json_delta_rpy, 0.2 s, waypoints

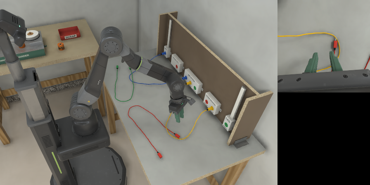R 535 -252 919, 13 -20 -97, -85 -52 0, 30. Base. Camera 9 -954 1902, 28 68 -68, 93 -38 0

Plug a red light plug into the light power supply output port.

{"arm": {"position": {"x": -22.4, "y": -28.7, "z": -10.0}, "rotation": {"roll": -0.2, "pitch": 0.1, "yaw": -7.0}}, "base": {"forward": -0.2, "left": -0.1, "turn_left": 0.0}}
